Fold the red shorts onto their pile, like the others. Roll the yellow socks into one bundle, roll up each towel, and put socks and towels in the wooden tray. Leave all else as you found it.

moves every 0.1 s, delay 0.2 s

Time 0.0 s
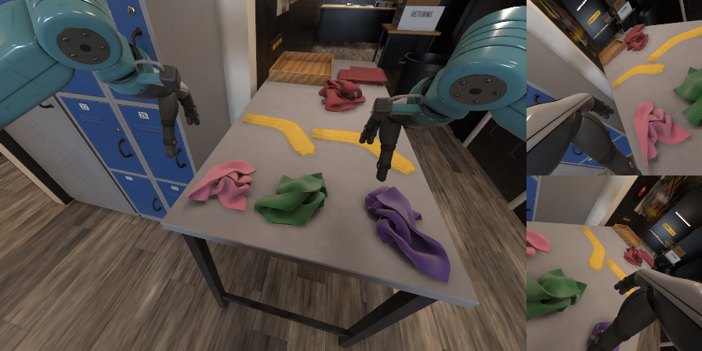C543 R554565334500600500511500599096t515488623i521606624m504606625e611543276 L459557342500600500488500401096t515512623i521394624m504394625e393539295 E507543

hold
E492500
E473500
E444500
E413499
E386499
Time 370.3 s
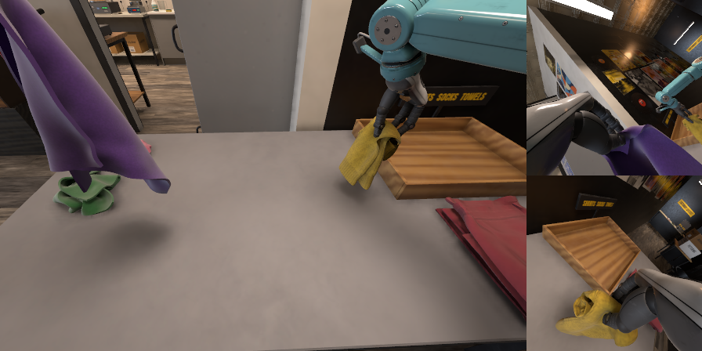C543 R568563356483599498598517511010t513533625i521557625m504558626e587515292 L436496315557565550452576457002t515463624i521446627m504446626e361534241 E500543

Rt503510497 B508445502
B507451501
B506458501
B505466501
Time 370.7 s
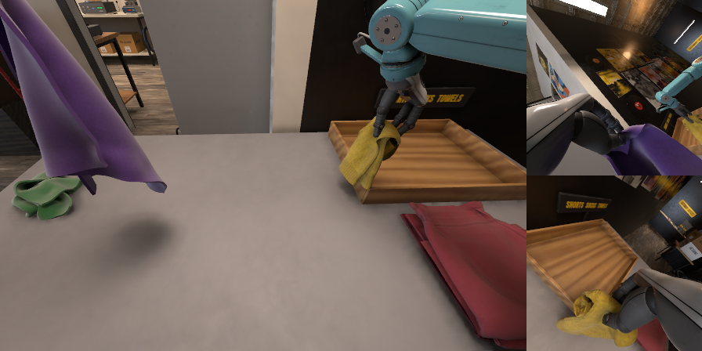C543 R568563356483598498598517511010t513533624i521557625m504558626e590515292 L436496315557565550452576457002t515463624i521446627m504446626e365534241 E500543

Rt503512497i500494498 B504475501
Ri500493498 B503484501
B501493500
hold
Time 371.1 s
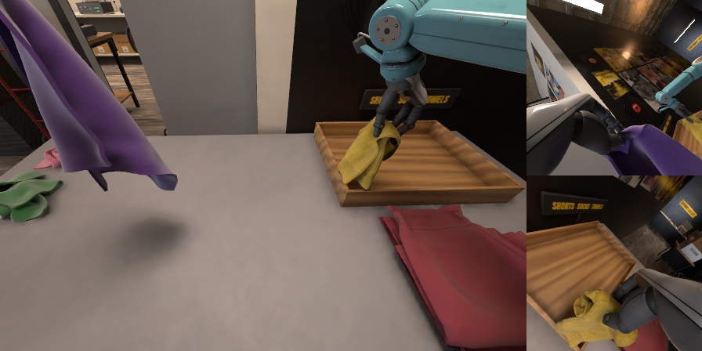C543 R568563356483598498598517511010t513533624i521557625m504558626e590515292 L436496315557565550452576457002t515463624i521446627m504446626e365534241 E500543

Ri499494498
Rt503511497
Rt503510497i500495498
Rt503510498
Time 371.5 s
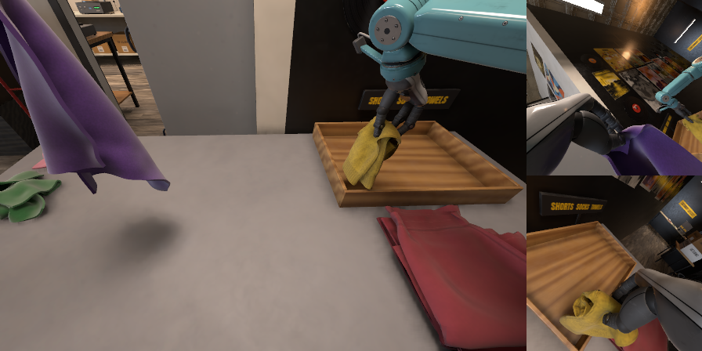C543 R568563356483599498598517511010t513533625i521557626m504558626e591515292 L436496315557565550452576457002t515463624i521446627m504446626e365534241 E500543

hold
hold
Rt503510498
Rt503509498i499496499m500496499
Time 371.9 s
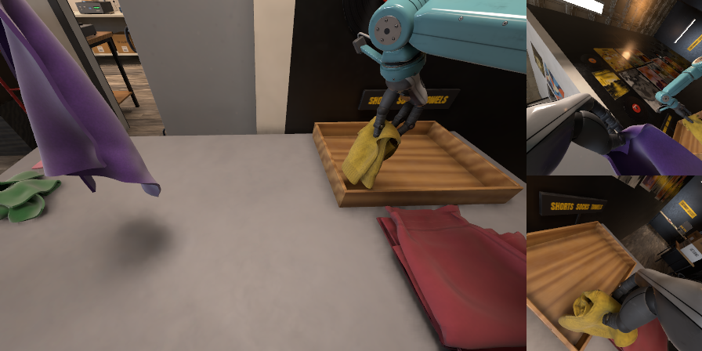C543 R568563356483599498598517511010t513533625i522557625m504558626e591515292 L436496315557565550452576457002t515463624i521446627m504446626e365534241 E500543

Rt503508498
Rt503507498i499496499
Ri500496499
Rt502506499i500497499
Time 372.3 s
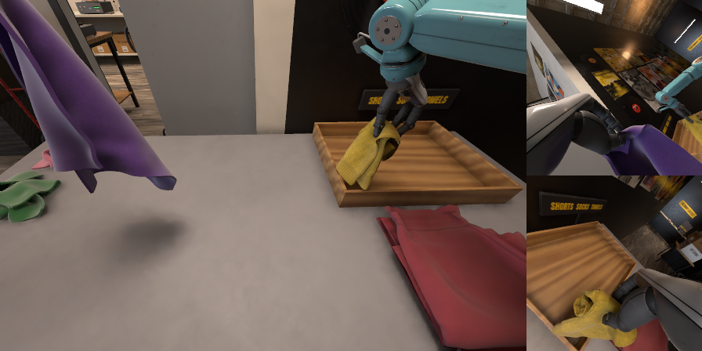C543 R568563356483599498598517511010t513533625i521558626m504558627e591515292 L436496315557565550452576457002t515463624i521446627m504446626e365534241 E500543

Rt502506499m500497499
Rt502505499
hold
hold
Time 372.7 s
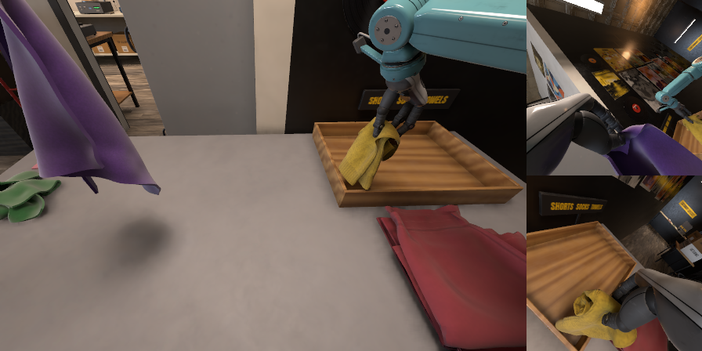C543 R568563356483599498598517511011t513532625i521558626m504558627e591515292 L436496315557565550452576457002t515463624i521446627m504446626e365534241 E500543

hold
hold
hold
hold
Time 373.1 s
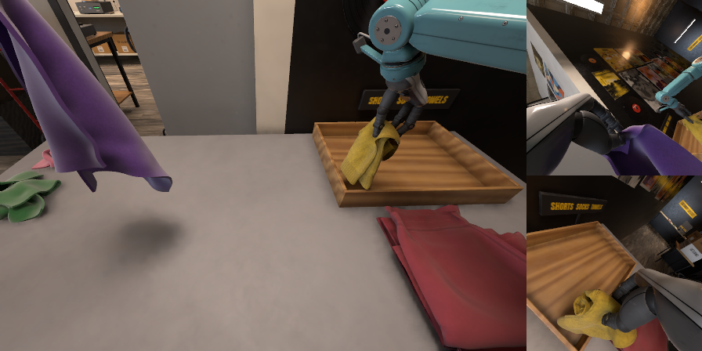C543 R568563356483599498598517511011t513532625i521558626m504558627e591515292 L436496315557565550452576457002t515463624i521446627m504446626e365534241 E500543

hold
hold
hold
Rt502505499
